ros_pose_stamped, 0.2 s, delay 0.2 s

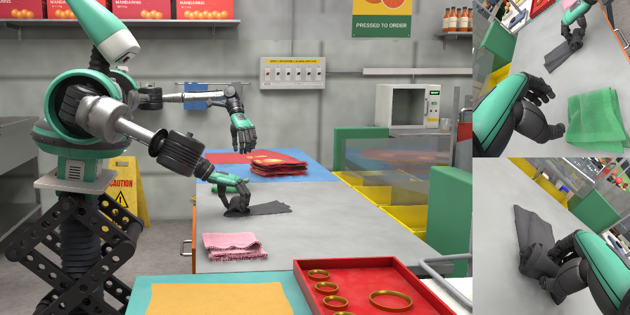R 461 -5 823, 28 -3 -96, 96 -7 28, 24, tips 15 24 125, 21 62 126, 4 65 126, -13 63 122, -27 67 109. L 492 315 955, -1 0 -100, -34 94 0, 47, tips 15 -16 124, 21 -78 125, 4 -78 126, -13 -78 122, -28 -80 109. Base. Camera 349 -1511 1240, 7 98 -17, 100 -7 0
right_pose: {position: {x: 0.4612, y: -0.0051, z: 0.8229}, orientation: {x: 0.726, y: 0.673, z: 0.092, w: 0.108}}
right_gripper: {position: 0.0241}
right_thumb: {thumb_x: 0.0148, thumb_y: 0.0243, thumb_z: 0.1247}
right_index: {index_x: 0.0213, index_y: 0.0621, index_z: 0.1260}
right_middle: {middle_x: 0.0039, middle_y: 0.0647, middle_z: 0.1259}
right_ring: {ring_x: -0.0128, ring_y: 0.0634, ring_z: 0.1216}
right_little: {little_x: -0.0272, little_y: 0.0668, little_z: 0.1093}
left_pose: {position: {x: 0.4921, y: 0.3145, z: 0.9553}, orientation: {x: 0.174, y: -0.985, z: 0.002, w: 0.004}}
left_gripper: {position: 0.0472}
left_thumb: {thumb_x: 0.0152, thumb_y: -0.0159, thumb_z: 0.1245}
left_index: {index_x: 0.0209, index_y: -0.0781, index_z: 0.1253}
left_middle: {middle_x: 0.0041, middle_y: -0.0780, middle_z: 0.1256}
left_ring: {ring_x: -0.0127, ring_y: -0.0785, ring_z: 0.1217}
left_little: {little_x: -0.0277, little_y: -0.0803, little_z: 0.1092}
base: {forward: 0.0000, left: 0.0000, turn_left: 0.000}

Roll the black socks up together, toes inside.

right_pose: {position: {x: 0.4638, y: -0.0061, z: 0.8206}, orientation: {x: 0.726, y: 0.673, z: 0.091, w: 0.107}}
right_gripper: {position: 0.0043}
right_thumb: {thumb_x: 0.0148, thumb_y: 0.0313, thumb_z: 0.1238}
right_index: {index_x: 0.0215, index_y: 0.0570, index_z: 0.1252}
right_middle: {middle_x: 0.0038, middle_y: 0.0566, middle_z: 0.1256}
right_ring: {ring_x: -0.0129, ring_y: 0.0546, ring_z: 0.1218}
right_little: {little_x: -0.0273, little_y: 0.0586, little_z: 0.1093}
left_pose: {position: {x: 0.4923, y: 0.3146, z: 0.9552}, orientation: {x: 0.174, y: -0.985, z: 0.002, w: 0.004}}
left_gripper: {position: 0.0475}
left_thumb: {thumb_x: 0.0151, thumb_y: -0.0160, thumb_z: 0.1245}
left_index: {index_x: 0.0209, index_y: -0.0779, index_z: 0.1252}
left_middle: {middle_x: 0.0041, middle_y: -0.0782, middle_z: 0.1257}
left_ring: {ring_x: -0.0124, ring_y: -0.0788, ring_z: 0.1219}
left_little: {little_x: -0.0276, little_y: -0.0803, little_z: 0.1091}
base: {forward: -0.0001, left: 0.0000, turn_left: 0.000}
